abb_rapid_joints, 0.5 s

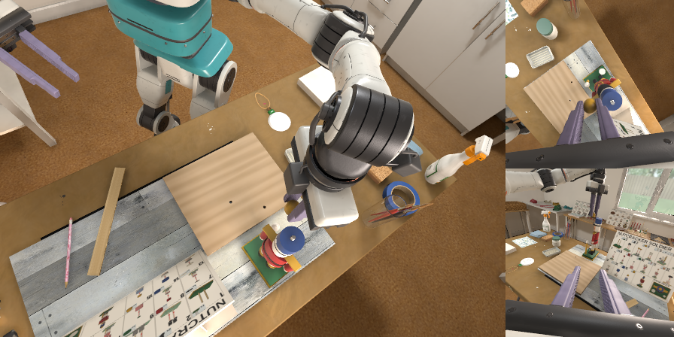R joints 122 39 -130 114 16 22 80, 428 44 337, 6 91 -40, 100 -7 1, 40. L joints 105 66 -78 60 -97 115 117, 454 568 348, 0 -1 -100, 83 55 -1, 25. Torso joints 357. Base. Camera 635 518 801, -43 -9 -90, -43 90 11
T_ROB_R: MoveAbsJ [122.1,39.3,-129.8,114.1,16.3,21.6,80.1], vmax, fine, tool0;
T_ROB_R: g_MoveTo 40.2;
T_ROB_L: MoveAbsJ [104.6,66.3,-77.8,60.5,-97.2,115.4,116.9], vmax, fine, tool0;
T_ROB_L: g_MoveTo 24.9;
Set_torso [357.5];
Set_base [0.0,0.0,0.0];

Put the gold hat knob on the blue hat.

T_ROB_R: MoveAbsJ [122.2,39.3,-129.8,114.1,16.4,21.7,80.1], vmax, fine, tool0;
T_ROB_L: MoveAbsJ [109.3,52.9,-84.0,34.6,-101.5,111.7,116.5], vmax, fine, tool0;
T_ROB_L: g_MoveTo 19.7;
Set_base [-0.1,0.0,0.0];
